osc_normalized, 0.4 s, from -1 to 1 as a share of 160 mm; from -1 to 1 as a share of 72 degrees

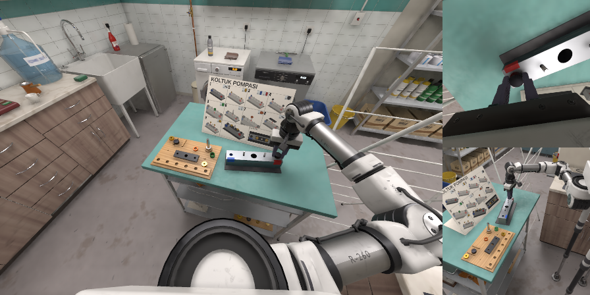R 659 -240 958, 0 0 -100, 26 97 0, 26. Camera 248 2 1465, 66 1 -75, 2 -100 0

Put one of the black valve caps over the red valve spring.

[0.001, 0.002, -0.001, 0.000, 0.000, -0.697, 1.00]
